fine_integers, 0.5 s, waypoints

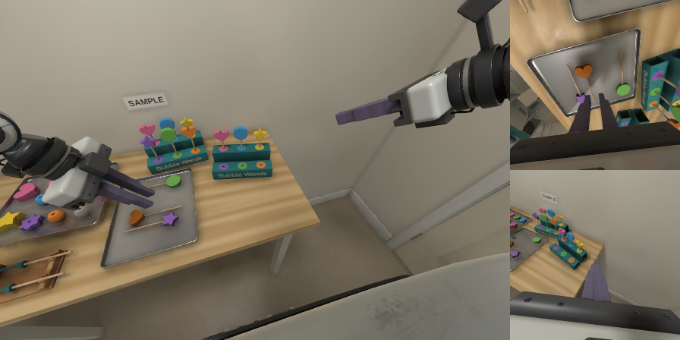R 428 -293 239, 71 28 -65, 37 -93 0, 0. L 450 183 71, 8 -40 -91, 99 -4 10, 20. Base. Camera 146 -20 446, 65 -17 -74, -25 -97 0
42844,-29315,23878,-26694,-5122,-12365,0,44970,18294,7142,20161,19002,-3132,2011,0,0,0

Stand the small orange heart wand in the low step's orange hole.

42838,-29320,23844,-26698,-5117,-12362,42,44082,19710,6270,19496,20273,-4161,2011,0,-6,-3
